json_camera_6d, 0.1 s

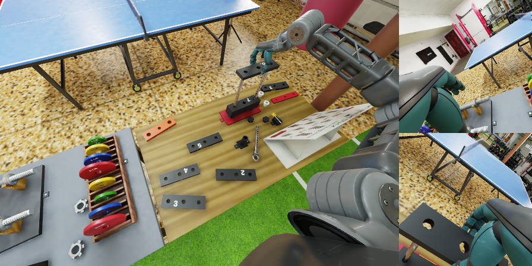R 263 -294 661, 1 51 86, -43 -78 46, 49, tips 14 13 125, 24 77 125, 6 78 125, -10 43 56. L -481 256 306, -27 22 94, 65 76 1, 96, tips 15 12 123, 21 -106 124, 4 -106 125, -13 -107 122. Base. Head -45 60. Camera 759, 0 -50 -87
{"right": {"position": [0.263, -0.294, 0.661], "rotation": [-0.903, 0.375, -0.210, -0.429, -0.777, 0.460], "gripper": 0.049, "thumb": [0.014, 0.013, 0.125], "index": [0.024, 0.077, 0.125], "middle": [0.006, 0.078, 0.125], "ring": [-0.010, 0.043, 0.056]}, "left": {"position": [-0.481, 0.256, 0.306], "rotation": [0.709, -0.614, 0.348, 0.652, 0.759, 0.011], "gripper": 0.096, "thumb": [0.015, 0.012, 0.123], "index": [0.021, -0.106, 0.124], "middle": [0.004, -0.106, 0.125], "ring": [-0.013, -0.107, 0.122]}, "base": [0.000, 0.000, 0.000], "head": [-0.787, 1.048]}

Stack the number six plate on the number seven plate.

{"right": {"position": [0.262, -0.294, 0.663], "rotation": [-0.903, 0.378, -0.204, -0.429, -0.776, 0.463], "gripper": 0.035, "thumb": [0.019, 0.058, 0.110], "index": [0.021, 0.054, 0.119], "middle": [0.005, 0.055, 0.118], "ring": [-0.010, 0.042, 0.057]}, "left": {"position": [-0.481, 0.255, 0.306], "rotation": [0.709, -0.614, 0.347, 0.652, 0.758, 0.011], "gripper": 0.096, "thumb": [0.015, 0.012, 0.123], "index": [0.021, -0.106, 0.124], "middle": [0.004, -0.106, 0.125], "ring": [-0.013, -0.107, 0.122]}, "base": [0.000, 0.000, 0.000], "head": [-0.788, 1.048]}
